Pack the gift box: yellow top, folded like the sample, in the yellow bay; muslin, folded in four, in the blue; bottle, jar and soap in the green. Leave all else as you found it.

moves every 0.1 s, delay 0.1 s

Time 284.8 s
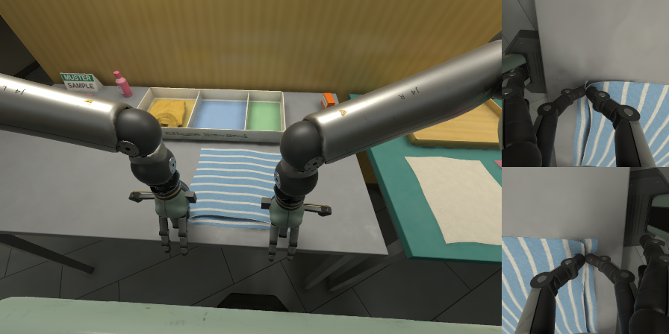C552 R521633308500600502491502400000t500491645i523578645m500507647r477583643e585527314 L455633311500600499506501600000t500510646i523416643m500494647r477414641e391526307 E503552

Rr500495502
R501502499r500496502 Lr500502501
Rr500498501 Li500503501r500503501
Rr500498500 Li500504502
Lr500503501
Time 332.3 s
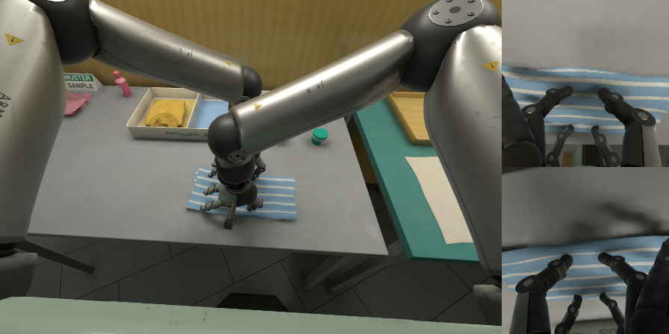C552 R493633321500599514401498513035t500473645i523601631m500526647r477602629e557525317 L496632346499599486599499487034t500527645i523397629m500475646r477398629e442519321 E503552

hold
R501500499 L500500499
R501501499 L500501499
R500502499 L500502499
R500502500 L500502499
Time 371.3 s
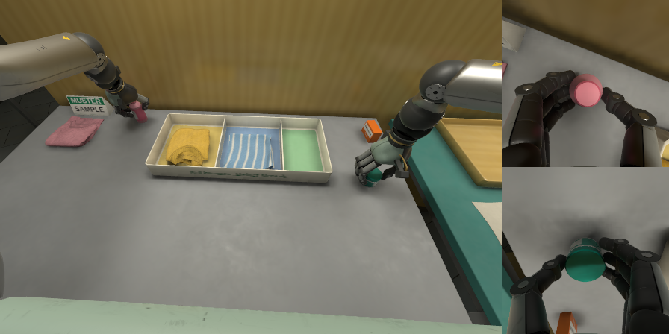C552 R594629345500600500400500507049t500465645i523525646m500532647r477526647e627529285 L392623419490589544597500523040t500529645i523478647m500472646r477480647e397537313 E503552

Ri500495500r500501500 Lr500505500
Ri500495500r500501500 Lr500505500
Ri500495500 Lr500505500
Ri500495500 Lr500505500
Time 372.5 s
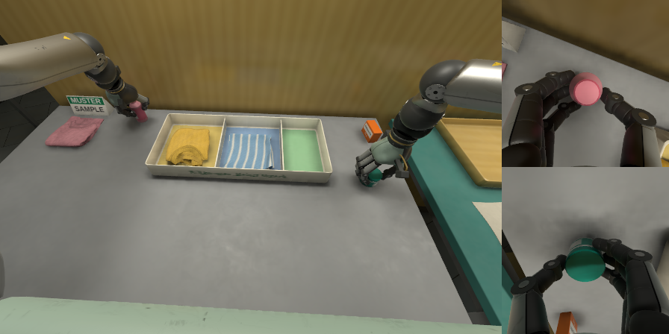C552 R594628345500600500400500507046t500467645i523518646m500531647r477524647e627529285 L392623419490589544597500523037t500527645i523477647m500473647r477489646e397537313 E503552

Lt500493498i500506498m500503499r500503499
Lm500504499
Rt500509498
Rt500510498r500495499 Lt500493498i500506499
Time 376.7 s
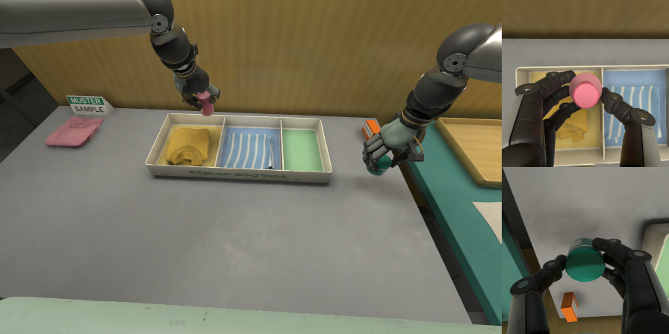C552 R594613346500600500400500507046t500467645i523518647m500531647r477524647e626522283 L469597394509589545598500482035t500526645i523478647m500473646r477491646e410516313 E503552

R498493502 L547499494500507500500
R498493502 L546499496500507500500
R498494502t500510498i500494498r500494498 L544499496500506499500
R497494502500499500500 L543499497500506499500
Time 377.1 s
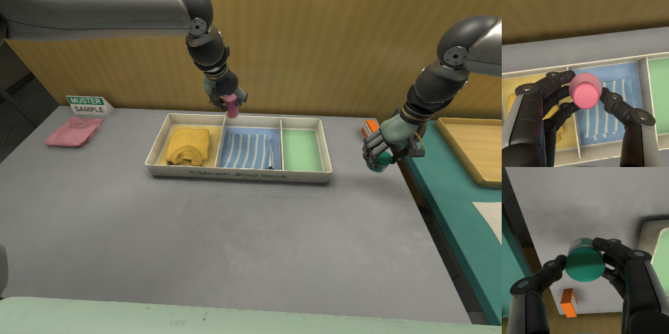C552 R593611347500600500400500507046t500467645i523518647m500531647r477524647e624521283 L489597392513589543596500472035t500526645i523478647m500473646r477491647e423515317 E503552

R497494502 L540498497501506500500
R497495502500500500500 L539499496501506500500
R497495502 L538499497500506499500
R497495502 L535499497500505500500
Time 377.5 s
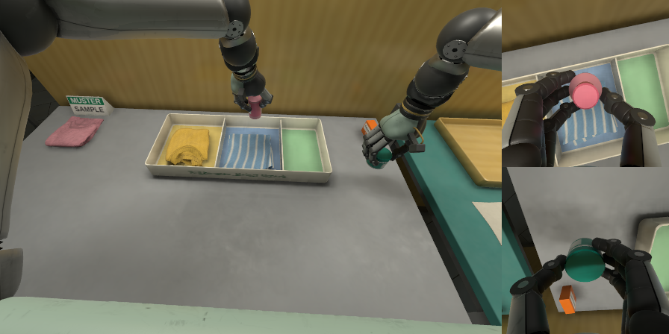C552 R592609349500600500400500506046t500467645i523518646m500531647r477524646e623520284 L508597390517589542593500463035t500526645i523478647m500473646r477491647e436516320 E503552

R496495503 L533498497501505500500
R496496503 L532499497501505500500
R496497502 L530499497500505499500
R497497502 L529499497500505499500
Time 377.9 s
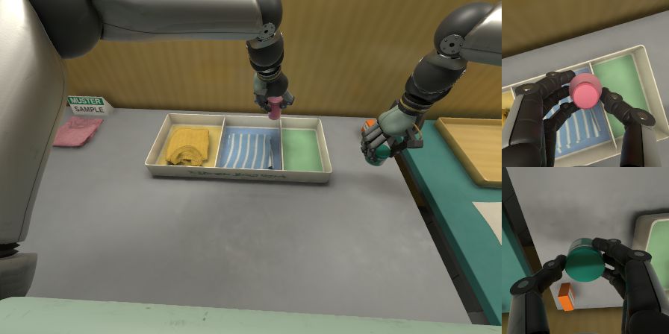C552 R591608350500600500400500506046t500467645i523518646m500531647r477524646e622519286 L523597390520589541590500456035t500526645i523478647m500473646r477491647e448517320 E503552

R497496502 L527500498500504500500
R497496502 L526501498501503500500
R498497502 L524503498501502500500
R497497502 L522505497
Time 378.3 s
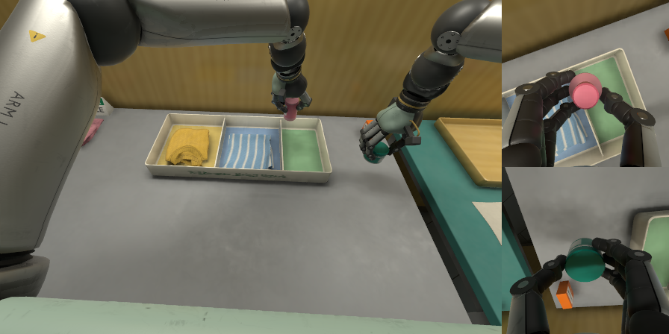C552 R590607352500600500400500506046t500467645i523518646m500531647r477524646e620519287 L535598389522589540587500451035t500526645i523478647m500473646r477491647e458519319 E503552

R497497502 L521507498
R497497502 L519508498
L511504498
R499498499
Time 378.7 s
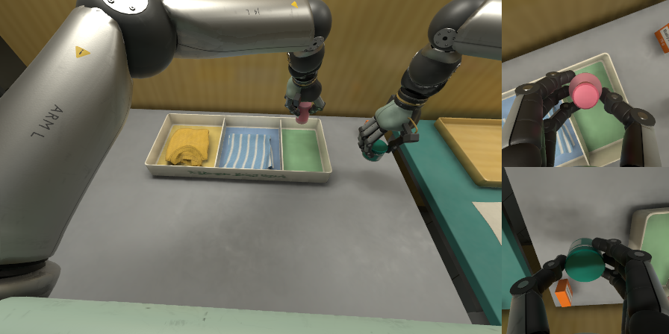C552 R589606353500600500400500506046t500467645i523518646m500531647r477524646e619518288 L544602389522589540587500451035t500526645i523478647m500473646r477491647e467523318 E503552

hold
L498499499
hold
L499500499
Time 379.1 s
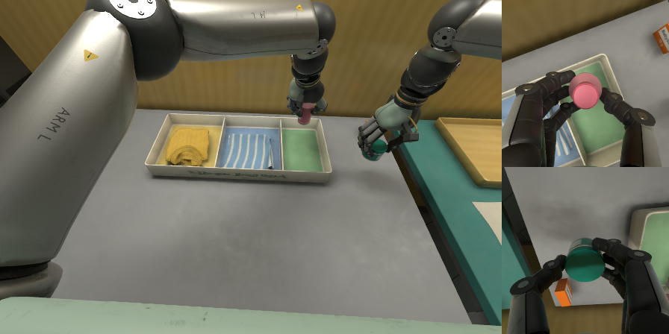C552 R589606353500600500400500506046t500467645i523518646m500531647r477524646e619518288 L544602389522589540587500451035t500526645i523478647m500473646r477491647e467523318 E503552

L500503499499501500500
L501508499498501501500
L501513500497500501500
L502515500497500501500
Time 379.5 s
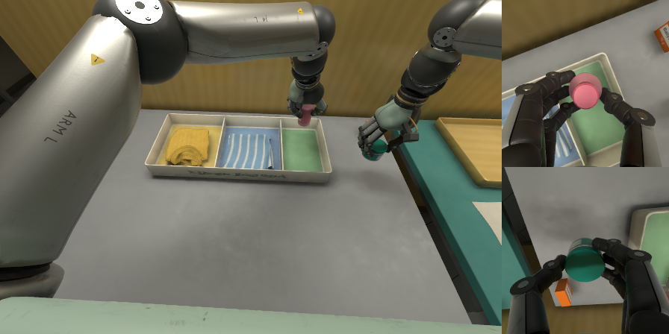C552 R589606353500600500400500506046t500467645i523518646m500531647r477524646e619518288 L545605389522590538587500450035t500526645i523478647m500473646r477491647e470526318 E503552

L502517500497500502500
L502519499498500502500
L501518499
L499517499500500500500
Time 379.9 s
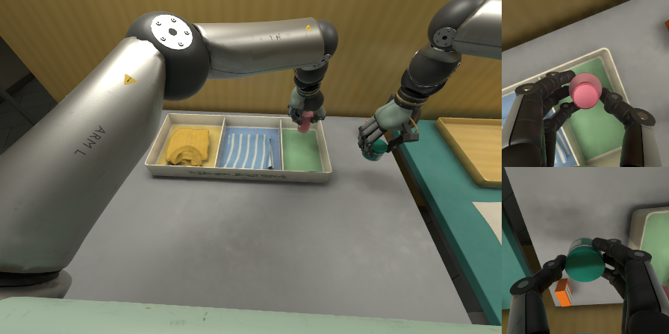C552 R589606353500600500400500506046t500467645i523518646m500531647r477524646e619518288 L546613389519592534587500450035t500526645i523478647m500473646r477491647e475532318 E503552

L498514499
L499511498
L499505498
Lr500501499
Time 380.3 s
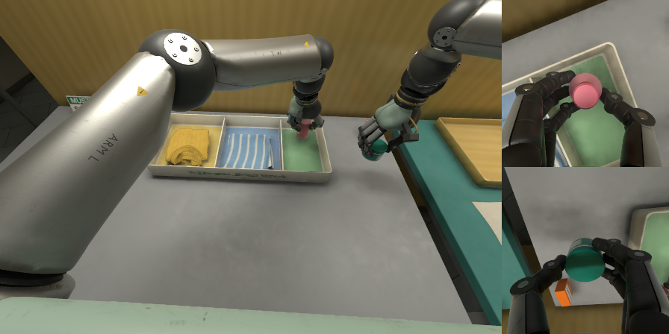C552 R589606353500600500400500506046t500467645i523518646m500531647r477524646e619518288 L547619390520592534587500450035t500526645i523478647m500473646r477491647e476535318 E503552

hold
hold
hold
hold
L497498499
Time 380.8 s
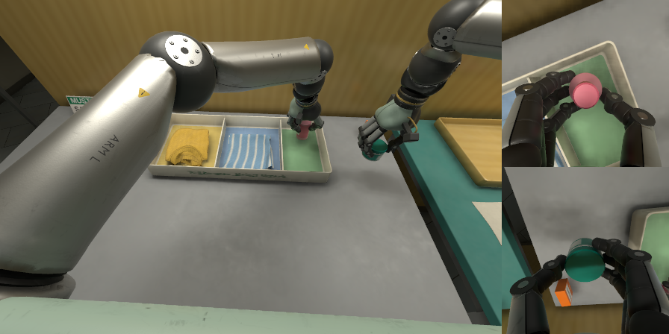C552 R589606353500600500400500506046t500467645i523518646m500531647r477524646e619518288 L546619390520592534587500450035t500526645i523478647m500473646r477491646e475535318 E503552

hold
hold
hold
L498500498
L499501498
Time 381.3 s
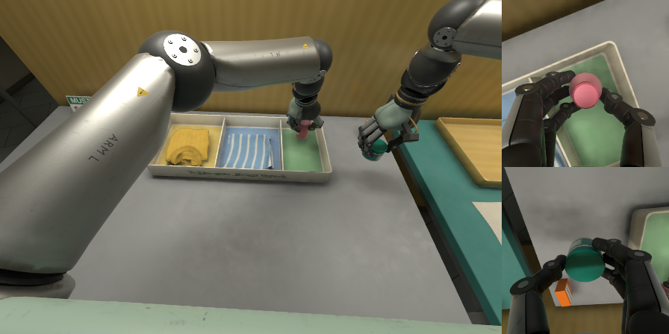C552 R589606353500600500400500506046t500467645i523518646m500531647r477524646e619518288 L546619390519592534587500450035t500526645i523478647m500473646r477491646e475534318 E503552

L499502498
L499502498
L498502498
L498502498
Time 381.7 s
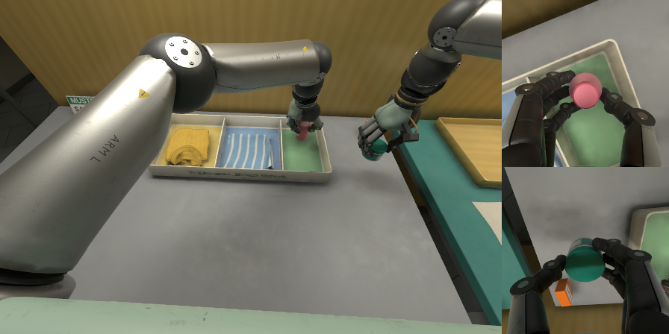C552 R589606353500600500400500506046t500467645i523518646m500531647r477524646e619518288 L546621389520592534587500450035t500526645i523478647m500473646r477491646e475535318 E503552

L499498498
L499498499
hold
Lm500506498r500499500
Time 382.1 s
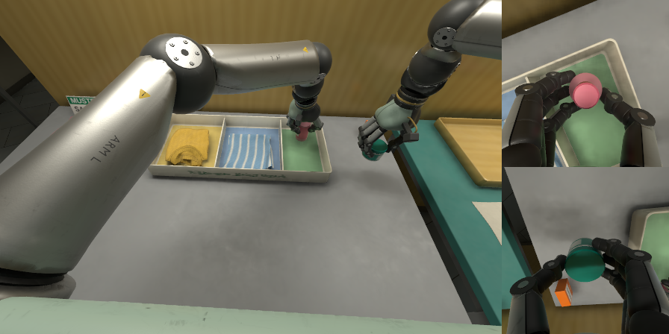C552 R589606353500600500400500506046t500467645i523518646m500531647r477524646e619518288 L546621390519592534587500450035t500526645i523478647m500474646r477492646e475535318 E503552

hold
hold
L498499498
L498500499
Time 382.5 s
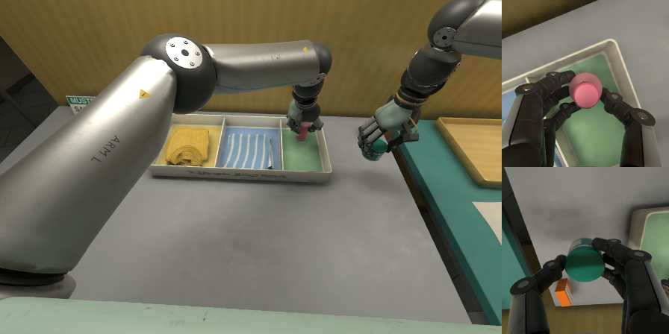C552 R589606353500600500400500506046t500467645i523518646m500531647r477524646e619518288 L546621389520592534587500450035t500526645i523478646m500474646r477491646e475535318 E503552

hold
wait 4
Lt500496499i500503499m500503499
Ri500493497r500495499 Lt500501500i500501500m500501500
Li500499500m500499500
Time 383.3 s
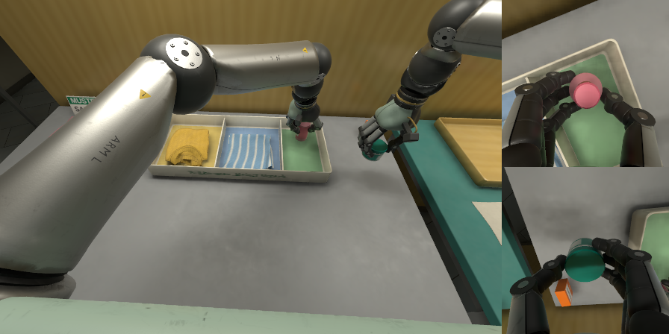C552 R589606353500600500400500506046t500467645i523518646m500531647r477524646e619518288 L546621390519592534587500450036t500527645i523478646m500473646r477491646e475535318 E503552

Lr500499500
Lt500501500i500499500m500499500r500498500
Li500499500m500498500r500498500
Lt500505500i500495500m500495500r500494500
Lt500510500i500490500m500491501r500487501
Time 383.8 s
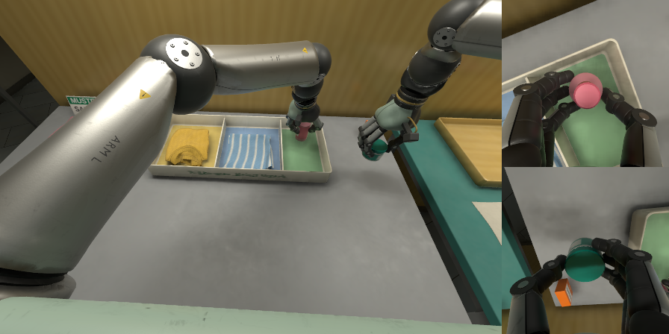C552 R589606353500600500400500506046t500467645i523517646m500531647r477524647e619518288 L546621390520592534587500450041t500529645i523475647m500471646r477488646e475536318 E503552

Lt500511500i500489500m500489501r500482501
Lt500508500r500481501
Lt500503500m500496500r500485500
Li500498500m500499500
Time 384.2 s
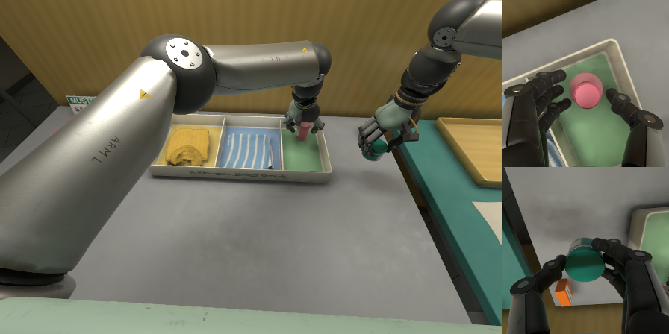C552 R589606353500600500400500506046t500467645i523517646m500531647r477524647e619518288 L546621390520592534587500450060t500539645i523465647m500461647r477468647e475536318 E503552

Lm500501500
Lm500502500
Lm500503500
hold
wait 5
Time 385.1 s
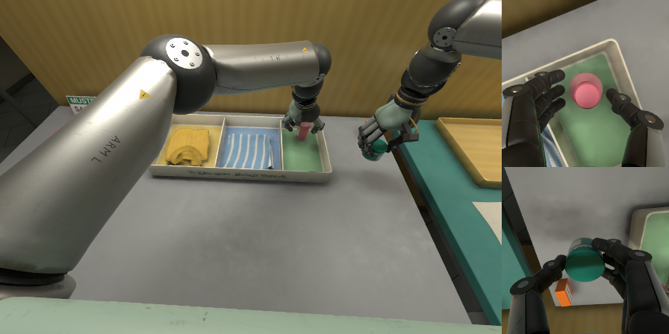C552 R589606353500600500400500506046t500467645i523517646m500531647r477524647e619518288 L546621390520592534587500450058t500539645i523464647m500463647r477464647e475536318 E503552

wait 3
R496498501 L497491495
R492498502e492495506 L495482492
R490498503e490493507 L493477491
R490498503e490494507 L494477490
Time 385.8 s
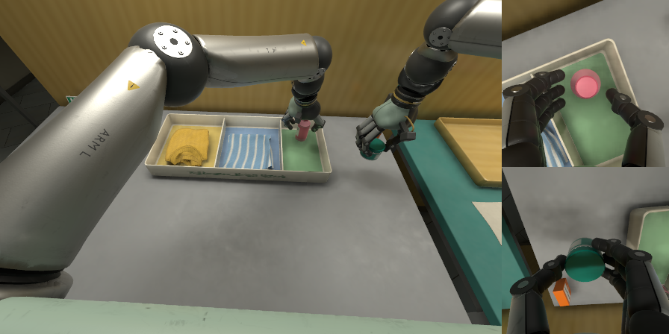C552 R587606354500600500400500506046t500467645i523517646m500531647r477524647e617516289 L545615387520592534587500450058t500539645i523464647m500463647r477464647e471530319 E503552

R491498503e491497507 L494477490
R491498504 L494476490
R490498504 L492476490
R489498504 L491476488499500500500
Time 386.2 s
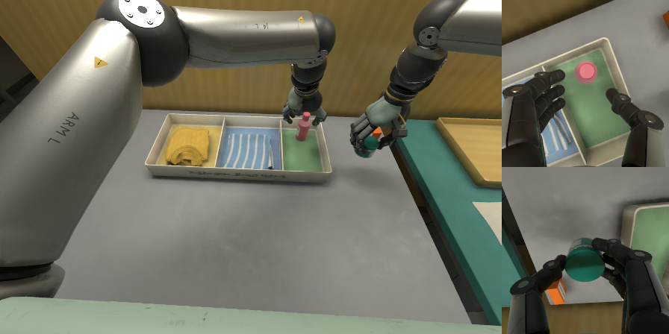C552 R583606357500600500400500506046t500467645i523517646m500531647r477524647e614515292 L543605384520592534587500450058t500539645i523464647m500463647r477464647e466523318 E503552

R489498505 L485478486499497500500
R488498505 L480481484498493499500
R487498505 L474486483497490499500
R486498506 L470489481497489499500
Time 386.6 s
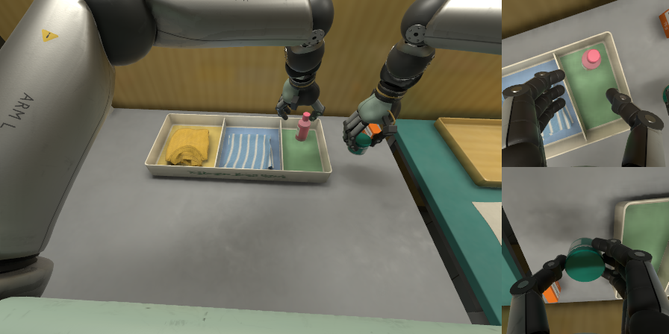C552 R579605359500600500400500506046t500467645i523517646m500531647r477524647e610515295 L535597378517593534591498458058t500539645i523464647m500463647r477464647e457516318 E503552

R486498507 L467490480497488499500
R486499507 L465490479497487499500
R485499506t500510499i500494499 L465490478496487499500
R485499507 L464490478496487499500e474484493
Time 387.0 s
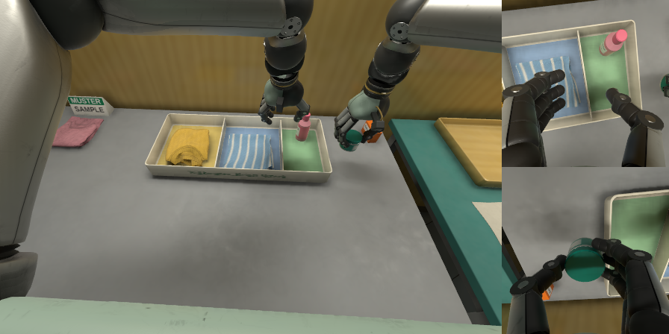C552 R573605363500600500400500506046t500466645i523518646m500531647r477524647e606515298 L520594369513594532597495476058t500539645i523464647m500463647r477464647e444512318 E503552

R484499508 L463489478497486499500e474480489
R484499507 L462489477496486499500e474479487
R484499507 L461492476495486499500e473485489
R485498508 L461495476495486499500e472491491
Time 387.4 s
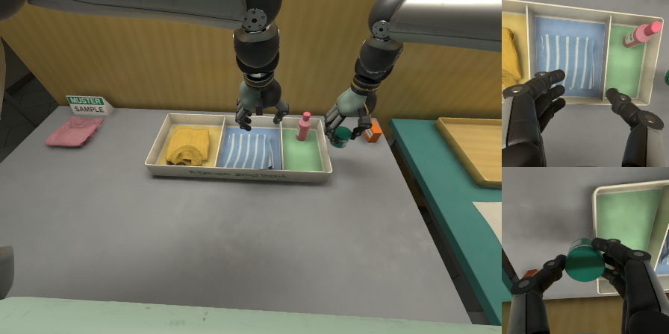C552 R567605367500600500400500506046t500466645i523518647m500531647r477524647e600516303 L504589359508595529600493498058t500539645i523464647m500463647r477464647e431504313 E503552

R484499508 L462497477495486499500e473489487
R484499507 L463498477495487499500e474490486
R486499506 L464498477495488499500
R486499506 L465497478495488499500
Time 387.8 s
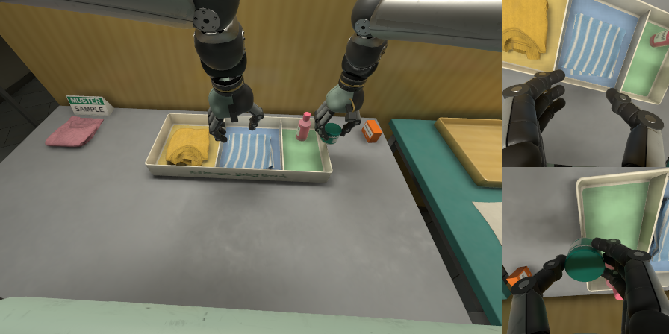C552 R560605370500600500400500506046t500466645i523518647m500531647r477524646e594516306 L488589349504597524598492518058t500539645i523464647m500463647r477464647e418500307 E503552

R486500506 L467498479495488499500e476494486
R487500505 L468498480496488499500e478491483
R488500504 L469498480496489499500e477497485
R488500503 L471498482496490499500
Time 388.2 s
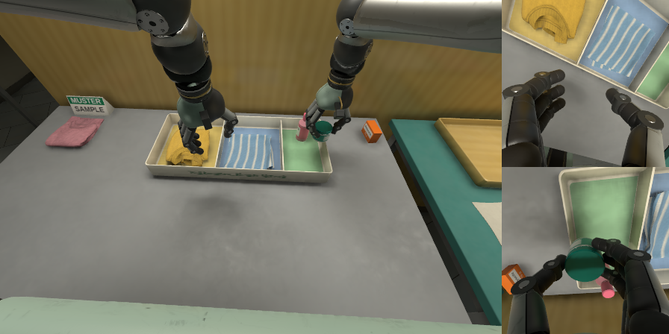C552 R555606373500600500400500506046t500466645i523518647m500531647r477524647e589517309 L474588341502598518593492536058t500539645i523464647m500463647r477464647e406498300 E503552

R488501503 L473498483496490500500
R490501503 L475499484497491500500e483499487
R491501503 L477499485497492499500e485495483
R491501502 L478498485497492499500e485497484
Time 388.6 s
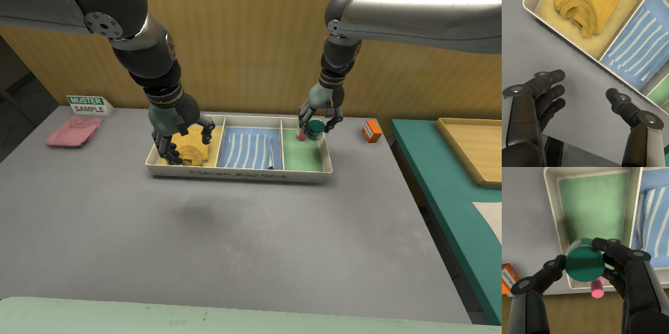C552 R550607375500600500400500506046t500466645i523518647m500531647r477524647e584518311 L463588334501599514587492549058t500539645i523464647m500463647r477464647e397498293 E503552

R491501501 L479498486497492500500
R492501501 L481499487497493500500
R492502501 L481499488497493499500
R493502501 L483499489498494499500
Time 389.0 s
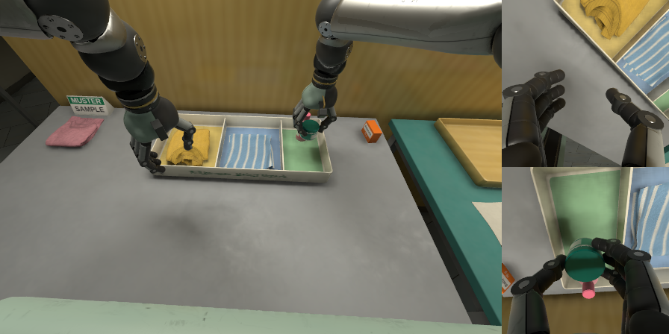C552 R546608376500600500400500506046t500466645i523518647m500531647r477524647e581519312 L454587329501600509581494559058t500539645i523464647m500463647r477464647e389499287 E503552

R496500500 L490499493499496500500
L497499496
hold
hold
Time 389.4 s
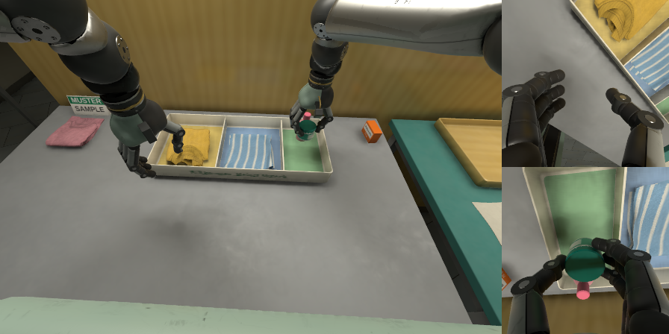C552 R545608376500600500400500506046t500466645i523518647m500531647r477524647e580519312 L451587327501600509578494562058t500539645i523464647m500463647r477464647e387501286 E503552

hold
hold
L501499499
L502499499
hold
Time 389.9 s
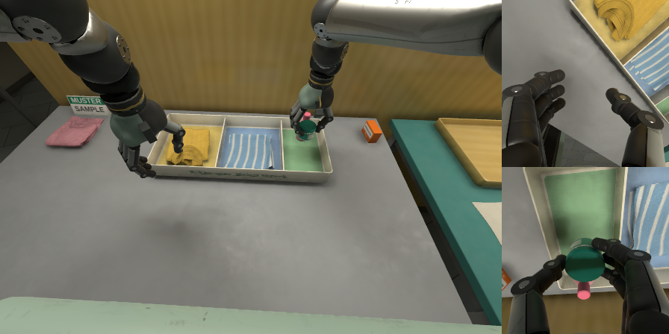C552 R545608376500600500400500506046t500466645i523518647m500531647r477524647e580519312 L451587327500600509579494562058t500539645i523464647m500463647r477464647e387500286 E503552

L502499499
hold
hold
R501504500
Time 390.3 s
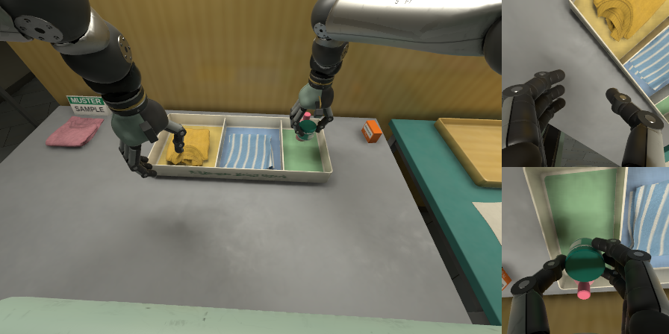C552 R545608376500600500400500506046t500466645i523518647m500531647r477524646e580519312 L451587327500600509579494562058t500539645i523464647m500463647r477464647e387500286 E503552

R502509501
R502513502500501500500
R502515502
R502517501
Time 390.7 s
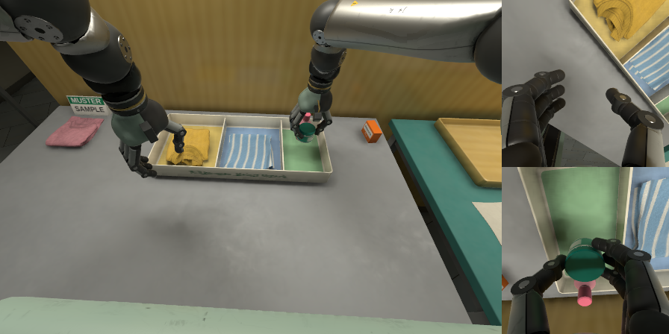C552 R546613378500600500400500507046t500466645i523518647m500531647r477524646e580523314 L451587327500600509579494562058t500539645i523464647m500463647r477464647e387500286 E503552

R502518501e496509504
R501518501
R501516500
R501513499
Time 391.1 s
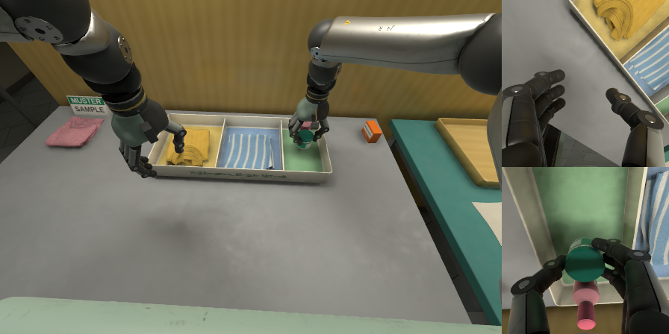C552 R546622379500600500400500507046t500466645i523518647m500531647r477524646e579527315 L451587327500600509579494562058t500539645i523464647m500463647r477464647e387500286 E503552

R501510498
R500506498
R500501499
hold
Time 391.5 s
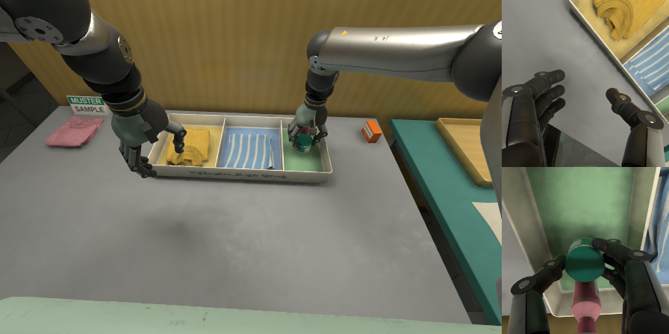C552 R546625379500600500400500507046t500466645i523518647m500531647r477524647e580528316 L451587327500600509579494562058t500539645i523464647m500463647r477464647e387500286 E503552

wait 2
R501501499
R501502499
R500503498
R500502498
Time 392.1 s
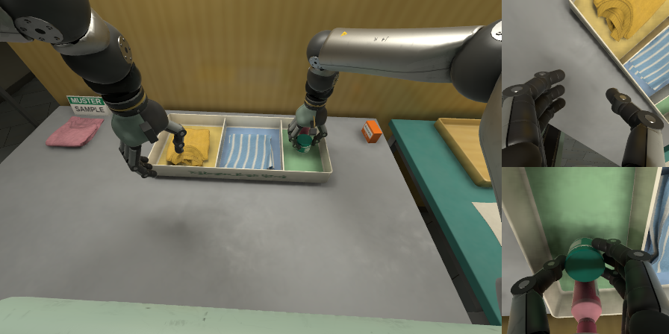C552 R546626379500600500400500507046t500466645i523518647m500531647r477524646e579529316 L451587327500600509579494562058t500539645i523464647m500463647r477464647e387500286 E503552

R501502499
R501502499
R500503498
R501499499
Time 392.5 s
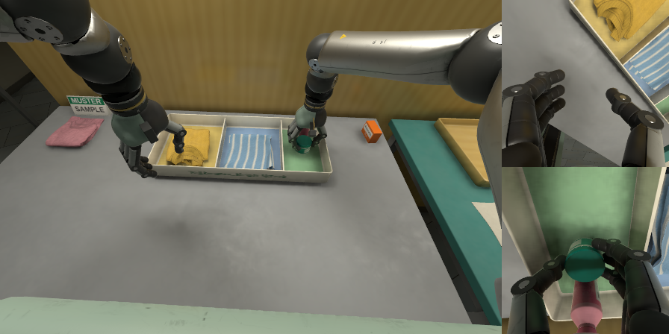C552 R546627379500600500400500507046t500466645i523517647m500531646r477524646e580530316 L451587327500600509579494562058t500539645i523464647m500463647r477464647e387500286 E503552

hold
R500499499
hold
hold
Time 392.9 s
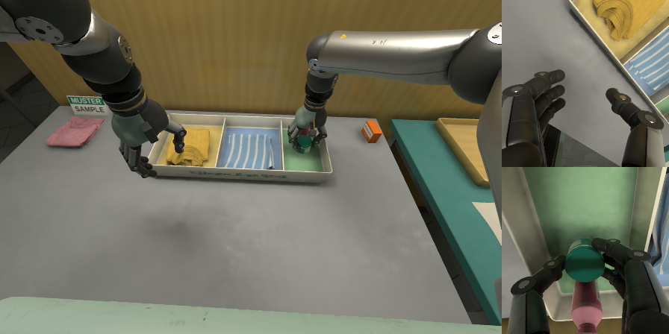C552 R546627379500600500400500507046t500466645i523517647m500531646r477524646e579530316 L451587327500600508579494562058t500539645i523464647m500463647r477464647e387500286 E503552

hold
Rt500508499i500495498m500496500r500497500
R501500499t500503500i500498500m500499500r500499500
Rt500499500i500501500m500501500r500501500
hold
Rt500499500i500501500m500501500r500501500
Rt500499500i500501500m500501500r500501500
Rt500497500i500503500m500503500r500503500
Rt500493500i500510500m500506500r500510500
Rt500491500i500517500m500509500r500513500
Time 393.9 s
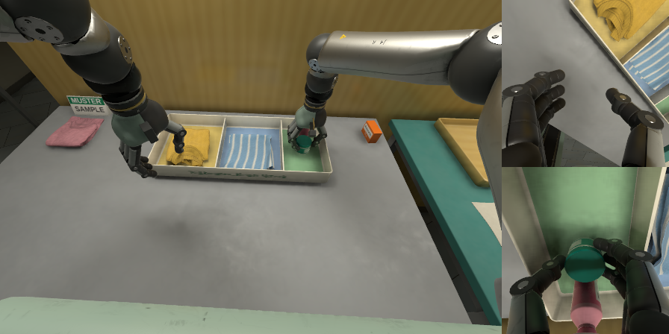C552 R546627379500600500400500507052t500463646i523521647m500534647r477527647e579530316 L451587327500600509579494562058t500539645i523464647m500463647r477464647e387500286 E503552

R500499498t500492500i500518500m500509500r500512500
Ri500513500m500505500
Rt500499500
Rm500499500
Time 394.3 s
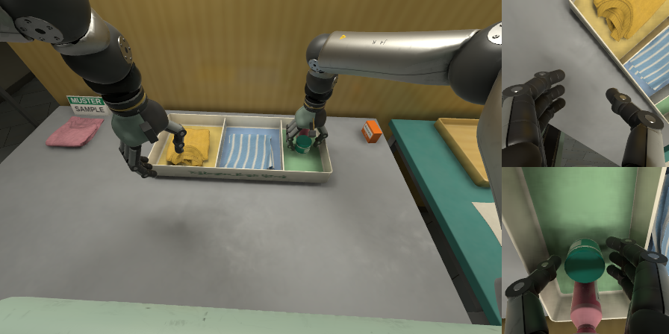C552 R546627379500600500400500507069t500455646i523539647m500542647r477540647e580530316 L451587327500600509579494562058t500539645i523464647m500463647r477464647e387500286 E503552

Rt500502500
hold
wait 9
R501491499
R501482498
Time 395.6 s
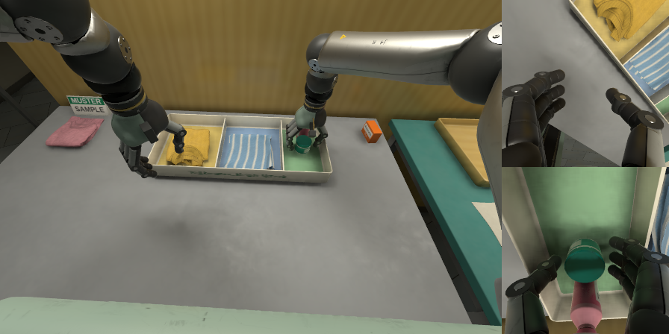C552 R546626379500600500400500507067t500457646i523540647m500541647r477540647e580529316 L451587327500600509579494562058t500539645i523464647m500463647r477464647e387500286 E503552

R500478498
R500477498
R501476498
R502475498
